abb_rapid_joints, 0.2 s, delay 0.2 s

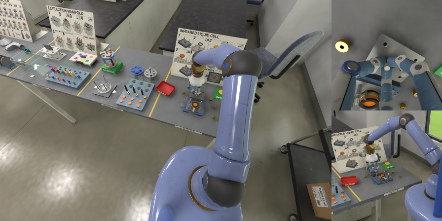R joints 0 48 16 82 -22 56 122, 593 74 32, -1 -11 -99, -12 -99 11, 2, tips 0 -10 146, 8 5 146, -7 4 146. Torso joints 529. Base. Camera 8 164 702, 52 10 -85, 18 -98 0
MoveAbsJ [-0.3,48.0,16.5,81.8,-22.4,55.7,121.9], vmax, fine, tool0;
g_MoveTo 2.3;
Set_thumb [0.0,-10.1,145.9];
Set_index [8.0,4.6,146.3];
Set_middle [-7.1,3.9,146.2];
Set_torso [528.6];
Set_base [0.0,0.0,0.0];

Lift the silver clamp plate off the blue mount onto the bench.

MoveAbsJ [-0.7,48.8,15.9,82.5,-22.8,53.9,122.4], vmax, fine, tool0;
g_MoveTo 0.0;
Set_thumb [0.0,-4.0,142.9];
Set_index [0.0,-0.3,141.3];
Set_middle [-0.1,-1.1,141.2];
Set_base [0.2,0.1,0.0];
